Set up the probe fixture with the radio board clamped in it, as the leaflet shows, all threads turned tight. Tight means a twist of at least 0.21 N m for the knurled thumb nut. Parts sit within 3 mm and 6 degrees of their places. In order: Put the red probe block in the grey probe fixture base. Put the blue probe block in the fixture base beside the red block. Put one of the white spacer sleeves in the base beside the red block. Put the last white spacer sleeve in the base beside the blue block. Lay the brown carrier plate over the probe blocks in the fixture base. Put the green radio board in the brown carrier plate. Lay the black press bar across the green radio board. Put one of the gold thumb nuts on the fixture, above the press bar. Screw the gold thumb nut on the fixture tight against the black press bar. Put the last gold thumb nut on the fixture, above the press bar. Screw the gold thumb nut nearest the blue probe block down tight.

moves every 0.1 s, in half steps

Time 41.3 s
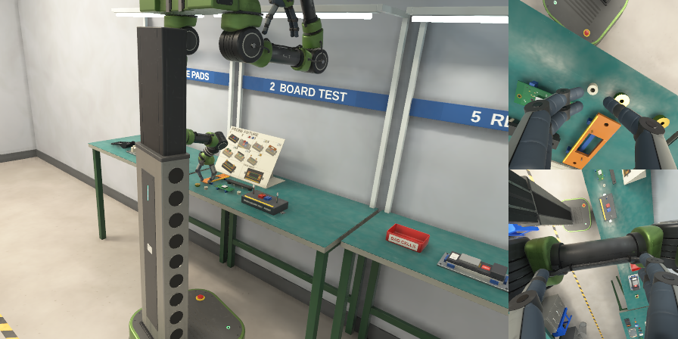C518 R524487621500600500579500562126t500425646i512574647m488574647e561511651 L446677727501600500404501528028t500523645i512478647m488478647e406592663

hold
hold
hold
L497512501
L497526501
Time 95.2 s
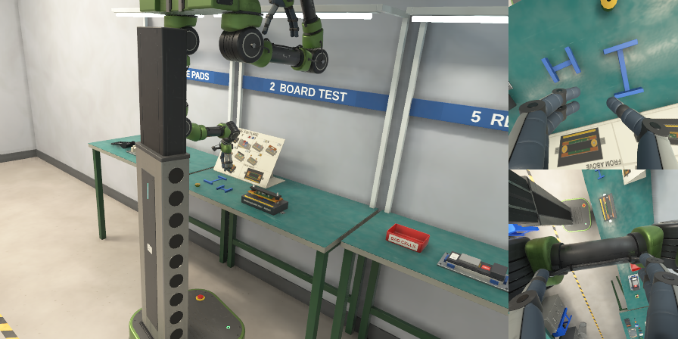C518 R524487621500600500579500562126t500425646i512574647m488574647e561511651 L467666751502600496452504588038t500528645i512473647m488473646e417594674

L331514538503430504500
L329512524503430504500
L328512508503430504500
L331512494503430504500
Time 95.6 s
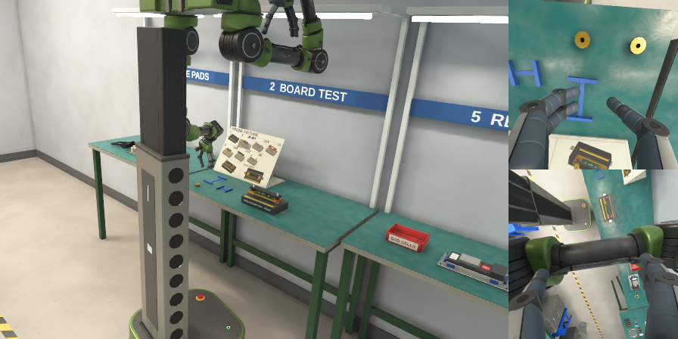C518 R524487621500600500579500562126t500425646i512574647m488574647e561511651 L439668756502600498421503562038t500528645i512473647m488473646e417594669

L343514482503434504500
L367520476502442505500
L410536479502460505500
L451548487
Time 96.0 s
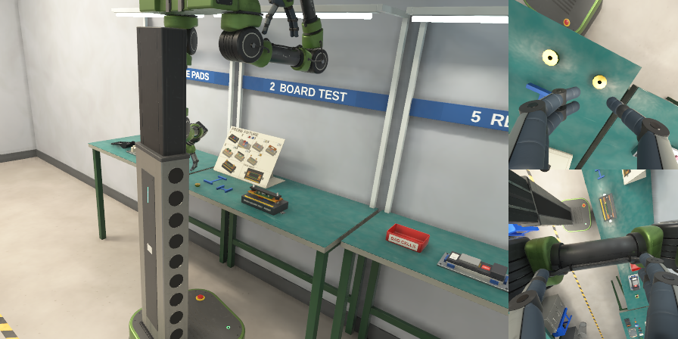C518 R524487621500600500579500562126t500425646i512574647m488574647e561511651 L415672753501600499405501531038t500528645i512473647m488473646e419594666

L480540495501492503500
hold
hold
hold
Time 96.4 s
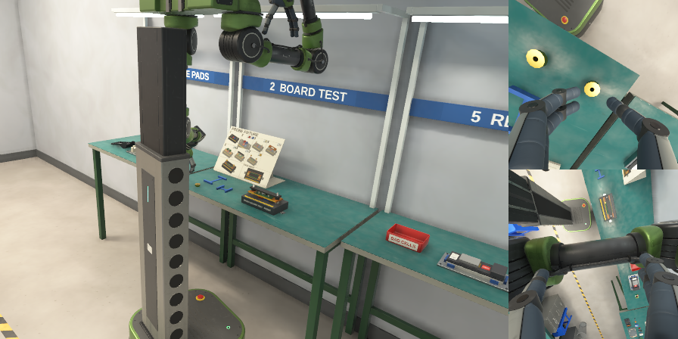C518 R524487621500600500579500562126t500425646i512574647m488574647e561511651 L413677753500600500404500528038t500528645i512473647m488473646e420594667

hold
hold
L499502497
L499514497
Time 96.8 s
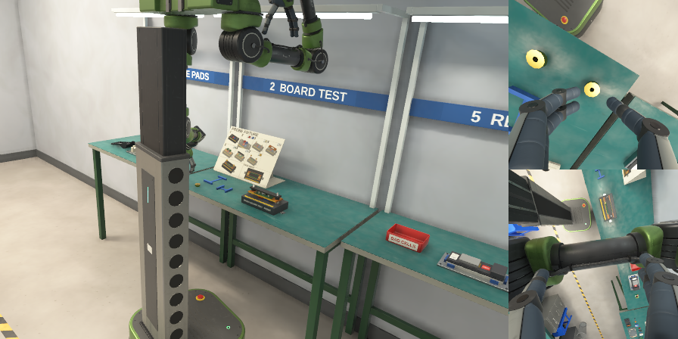C518 R524487621500600500579500562126t500425646i512574647m488574647e561511651 L413677753500600500404500528038t500528645i512473647m488473646e420594667

L496526498
L496538498
L497542496
L499538497
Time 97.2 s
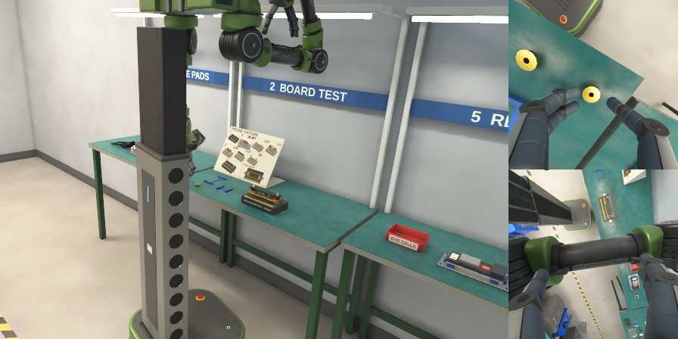C518 R524487621500600500579500562126t500425646i512574647m488574647e561511651 L413683753500600499404500528038t500528645i512473647m488473646e420594668

L498532499
L498522499
L498514499
hold
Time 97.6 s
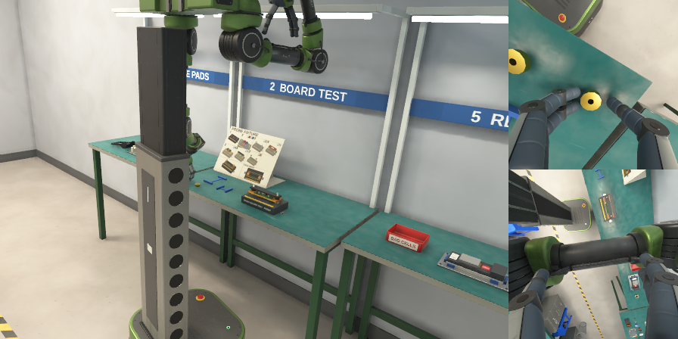C518 R524487621500600500579500562126t500425646i512574647m488574647e561511651 L413687753500600500404500528038t500528645i512473647m488473646e420594670

hold
hold
Lt500496500i500504500m500504500
Lt500489500i500512500m500511500
Lt500489500m500511500
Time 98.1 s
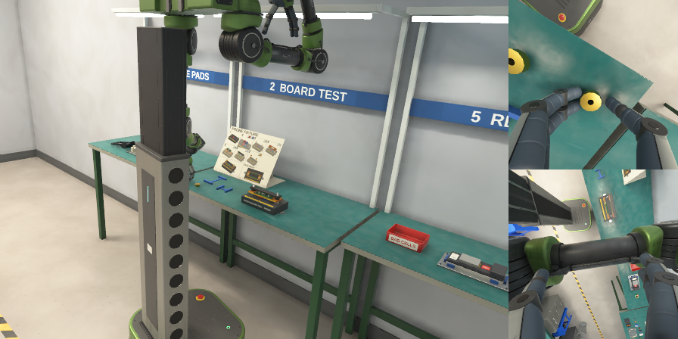C518 R524487621500600500579500562126t500425646i512574647m488574647e561511651 L413687753500600500404500528034t500526645i512475647m488475646e420594671

Lt500498499i500502499m500502499
Lt500497498i500502498m500500499
L499500497t500494497i500504497m500502498
Lt500494498
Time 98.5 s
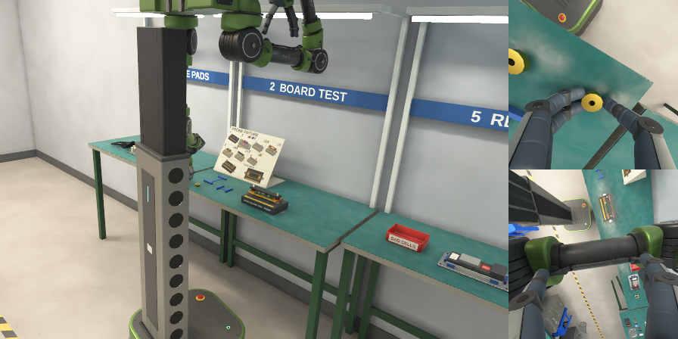C518 R524487621500600500579500562126t500425646i512574647m488574647e561511651 L413687753500600500404500528022t500520644i512480646m488481646e420594671

Lt500493498i500507499m500505499
Li500507499m500505499
hold
Lt500496499i500506498m500503499
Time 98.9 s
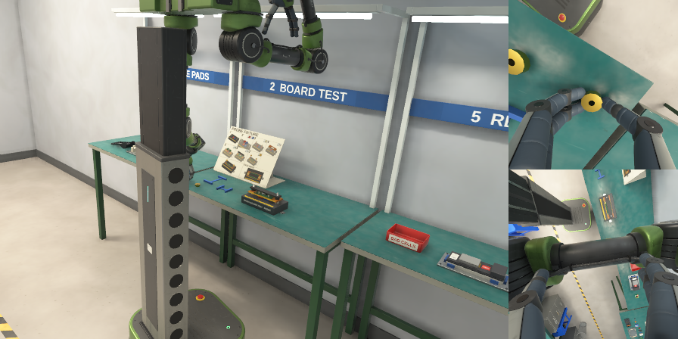C518 R524487621500600500579500562126t500425646i512574647m488574647e561511651 L413688753500600500404500528021t500519644i512480646m488482646e420594670

hold
hold
Lt500495499
hold
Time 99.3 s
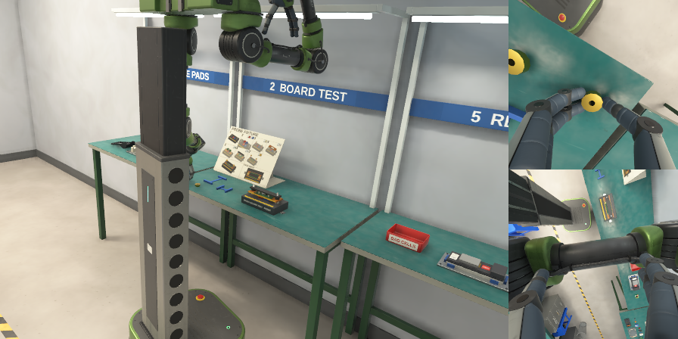C518 R524487621500600500579500562126t500425646i512574647m488574647e561511651 L413688753500600500404500528021t500520645i512481646m488482645e420594670

hold
hold
L500470500
L499442502
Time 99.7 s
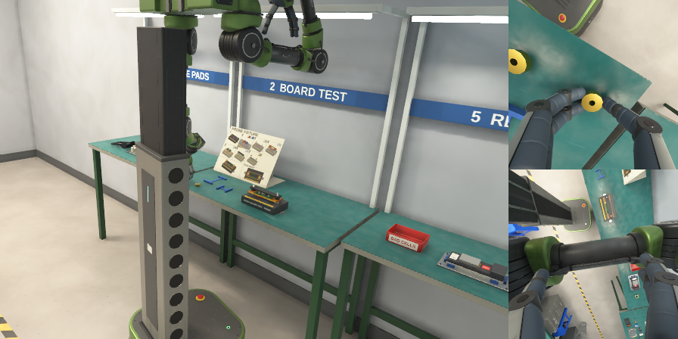C518 R524487621500600500579500562126t500425646i512574647m488574647e561511651 L413685753500600500404500528021t500520645i512481646m488482645e420594670

L500416500
L504408497
L522424500501504498500t500494498i500506499m500504499
L545448505501510498500t500493498m500505499
